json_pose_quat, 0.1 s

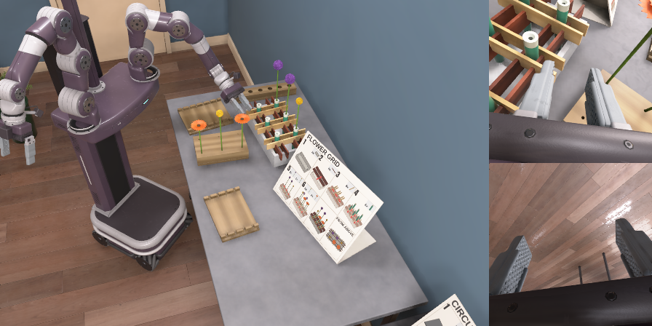R 102 -498 395, 5 -35 -94, 99 14 0, 94. L 497 315 169, 83 -26 -49, -29 -96 1, 36. Base. Camera 1264 -1018 1442, -35 60 -72, 87 50 0
{"right": {"position": [0.102, -0.498, 0.395], "rotation": [0.134, 0.646, 0.742, -0.119], "gripper": 0.094}, "left": {"position": [0.497, 0.315, 0.169], "rotation": [0.081, 0.853, -0.123, 0.501], "gripper": 0.036}, "base": [0.000, 0.000, 0.000]}

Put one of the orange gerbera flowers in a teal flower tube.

{"right": {"position": [0.103, -0.498, 0.395]}, "left": {"position": [0.498, 0.272, 0.164], "rotation": [0.120, 0.843, -0.184, 0.490]}}
